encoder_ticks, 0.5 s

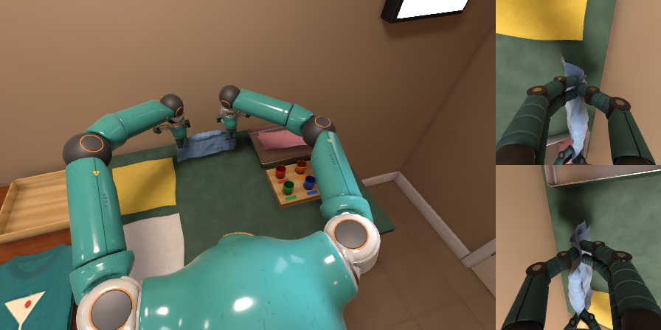R joints 104 40 -71 68 77 -80 -130, 667 -93 987, 35 1 -94, -94 -2 -35, 0, tips 0 -7 144, 12 9 146, -12 10 146. L joints 125 38 -110 66 -73 60 50, 667 89 986, 34 0 -94, 94 1 34, 0, tips 0 6 143, 12 -7 146, -12 -7 145. Torso joints 449. Base. Camera -118 29 1685, 64 -16 -75, -26 -97 -1
3235,2506,1241,2824,2924,1133,568,0,0,-7,144,12,9,146,-12,10,146,3465,2485,793,2801,1223,2734,2620,0,0,6,143,12,-7,146,-12,-7,145,449,0,0,2048

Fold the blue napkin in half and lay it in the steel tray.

3235,2506,1241,2825,2924,1133,568,0,0,1,141,12,3,144,-12,4,144,3465,2485,793,2801,1223,2734,2620,0,0,0,140,12,0,143,-12,-4,144,449,0,0,2048
